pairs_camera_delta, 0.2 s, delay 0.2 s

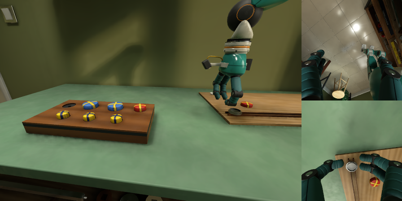R 235 5 397, 0 93 37, 13 -36 92, 34, tips 0 -26 129, 12 25 131, -12 25 131. L -436 -22 -259, 0 94 35, 68 -25 68, 126, tips 0 75 145, 12 -74 147, -12 -74 147. Base. Head -40 21. Camera 198, 0 -93 -36

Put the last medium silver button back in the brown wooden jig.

R: position x=+38 y=+6 z=-4 rotation rx=+0.2 ry=+0.3 rz=-0.3 grip=+1 thumb thumb_x=+0 thumb_y=+0 thumb_z=+0 index index_x=+0 index_y=+0 index_z=+0 middle middle_x=+0 middle_y=+0 middle_z=+0 | L: position x=+0 y=+0 z=+0 rotation rx=-0.1 ry=+0.0 rz=+0.0 | base forward=+0 left=+0 turn_left=+0.0
